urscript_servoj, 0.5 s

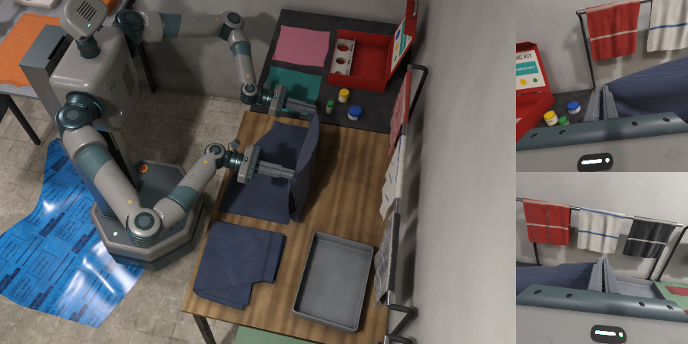R joints 77 44 -89 116 -6 -72 91, 787 -199 1101, 99 0 -11, 0 -100 0, 2. L joints 67 39 -90 106 -17 -67 97, 807 189 988, 99 0 -14, 0 -100 0, 6. Torso joints 713. Base. Camera 902 -1049 2436, -14 53 -84, 97 22 -2
servoj([1.3472, 0.7597, -1.5494, 2.0250, -0.1110, -1.2636, 1.5921]) # right
rq_move(250) # right
servoj([1.1676, 0.6824, -1.5651, 1.8415, -0.2897, -1.1726, 1.6849]) # left
rq_move(243) # left
set_torso([0.713])
set_base([0.000, 0.000, 0.0000])

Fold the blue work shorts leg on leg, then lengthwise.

servoj([1.2444, 0.7764, -1.6099, 2.0905, -0.2597, -1.3280, 1.6666]) # right
rq_move(255) # right
servoj([1.1140, 0.7012, -1.5862, 1.9031, -0.3115, -1.2215, 1.6923]) # left
rq_move(241) # left
set_base([0.000, 0.000, -0.0001])
